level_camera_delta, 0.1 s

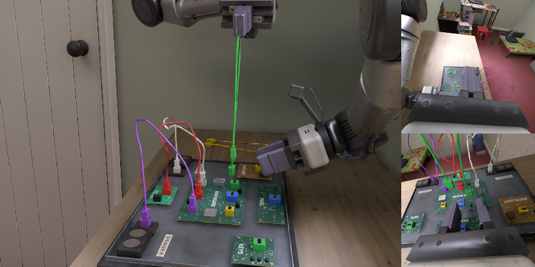R 123 243 674, -91 40 14, 15 0 99, 33. L 68 0 689, -28 32 -91, -96 0 30, 0. Base. Camera 344, 0 27 96, 100 -1 0

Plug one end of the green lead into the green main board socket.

R495501500501504499500 L500500500500500500501
